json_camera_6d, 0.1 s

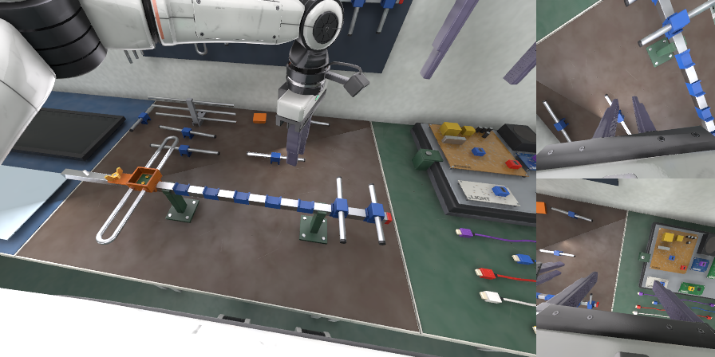R 348 -183 350, 0 62 79, 99 11 -9, 128. L 66 -57 485, 1 62 78, -49 69 -54, 32. Base. Head 8 52. Camera 434, 0 -62 -78
{"right": {"position": [0.348, -0.183, 0.350], "rotation": [0.138, -0.778, 0.613, 0.990, 0.109, -0.085], "gripper": 0.128}, "left": {"position": [0.066, -0.057, 0.485], "rotation": [0.874, 0.377, -0.307, -0.486, 0.687, -0.540], "gripper": 0.032}, "base": [0.000, 0.000, 0.000], "head": [0.138, 0.902]}

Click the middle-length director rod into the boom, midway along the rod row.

{"right": {"position": [0.348, -0.183, 0.350], "rotation": [0.138, -0.777, 0.614, 0.990, 0.109, -0.085], "gripper": 0.128}, "left": {"position": [0.049, -0.066, 0.511], "rotation": [0.939, 0.268, -0.215, -0.344, 0.737, -0.582], "gripper": 0.032}, "base": [0.000, 0.000, 0.000], "head": [0.139, 0.902]}
